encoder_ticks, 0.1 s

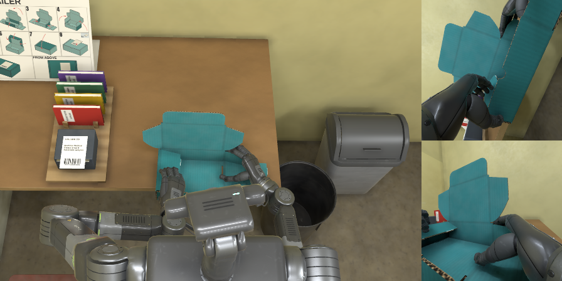R joints 4 6 -5 74 110 -39 -67, 486 -71 829, 34 81 -47, 80 1 59, 75, tips 30 7 124, 21 96 125, 4 97 125, -12 97 122, -28 96 106. L joints 41 35 -97 117 152 90 -115, 391 120 857, 51 39 -77, -85 39 -36, 64, tips 15 -8 124, 21 -88 125, 4 -86 125, -12 -82 122, -27 -83 109. Torso joints 375. Base. Camera -318 75 2420, 49 -5 -87, -2 -100 5
2095,2116,1987,2895,3297,1608,1282,75,30,7,124,21,96,125,4,97,125,-12,97,122,-28,96,106,2518,2442,946,3379,3774,3075,743,64,15,-8,124,21,-88,125,4,-86,125,-12,-82,122,-27,-83,109,375,0,0,2048

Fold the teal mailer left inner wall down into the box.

2094,2114,1990,2879,3294,1600,1256,93,13,-14,120,22,91,126,4,97,125,-12,98,122,-28,98,105,2545,2483,926,3406,3801,3015,725,66,15,-6,124,21,-90,125,4,-88,125,-12,-85,122,-27,-86,109,375,0,0,2048
